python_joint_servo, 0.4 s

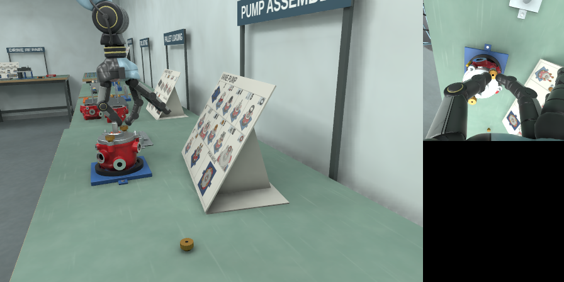R joints -1 23 -17 122 11 37 -26, 582 -130 145, 1 0 -100, 100 3 1, 7, tips 0 -16 176, 30 126 155, 0 14 178, -30 126 155. Torso joints 528. Base. Camera 437 -1064 338, 40 87 -28, 90 -42 -2
arm.servo_j([-0.009, 0.393, -0.296, 2.123, 0.189, 0.637, -0.448])
arm.gripper.move(0.007)
arm.move_thumb(0.000, -0.016, 0.176)
arm.move_index(0.030, 0.126, 0.155)
arm.move_middle(0.000, 0.014, 0.178)
arm.move_ring(-0.030, 0.126, 0.155)
torso.move(0.528)
base.move(0.000, 0.000, 0.000)

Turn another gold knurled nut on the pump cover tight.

arm.servo_j([0.160, 0.381, -0.098, 2.121, 0.063, 0.635, -1.118])
arm.gripper.move(0.008)
arm.move_thumb(0.000, -0.017, 0.176)
arm.move_index(0.030, 0.126, 0.156)
